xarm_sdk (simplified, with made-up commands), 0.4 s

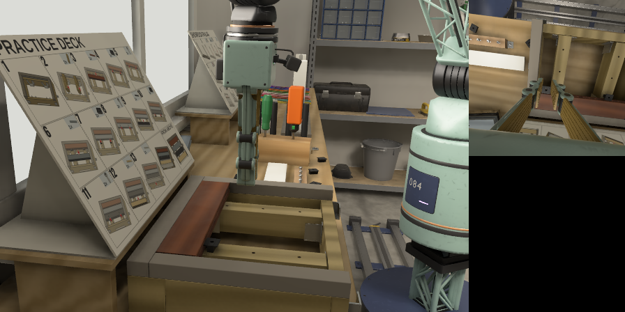R 834 260 126, -1 -2 -100, 51 86 -2, 23. Base. Camera 1155 1000 388, -35 -89 -28, -93 36 3
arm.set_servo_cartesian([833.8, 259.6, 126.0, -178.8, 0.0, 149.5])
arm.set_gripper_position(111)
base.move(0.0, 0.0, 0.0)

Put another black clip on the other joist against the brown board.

arm.set_servo_cartesian([844.4, 294.1, 101.9, -180.1, 0.0, 150.3])
arm.set_gripper_position(1)
